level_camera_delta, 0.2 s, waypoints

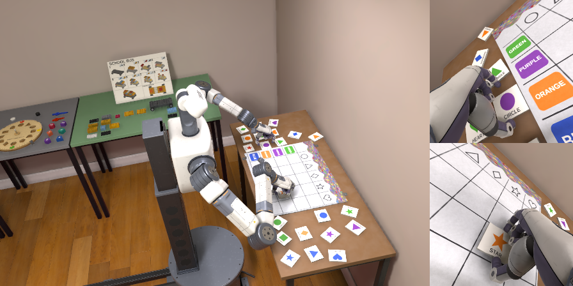R 178 1457 1363, -1 100 0, 99 1 16, 34, tips 15 13 111, 15 80 111, 6 44 70, -10 41 62, -21 40 57. L 132 1450 1763, -1 100 0, -98 -1 -17, 46, tips 14 -5 122, 15 -89 123, 6 -43 74, -10 -40 66, -21 -39 60. Base. Camera 1474, -7 63 78, 99 11 0

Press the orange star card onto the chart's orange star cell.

R500507500500500500499t500501500i500499500m500500500r500500500l500500500 L500500500500501500499t501500500i500500500m500500499r500500500l500500500 B500500500
